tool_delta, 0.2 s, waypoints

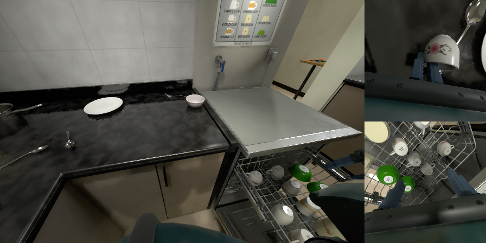R 568 399 234, -27 93 25, -90 -34 29, 89. L -786 327 18, 6 93 36, 99 0 -17, 9. Base. Head -14 37. Camera 1225, 0 60 80, 100 0 0

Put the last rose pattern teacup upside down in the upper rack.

R501514498501500500500 L507500486500501500497 B499500500 E501500
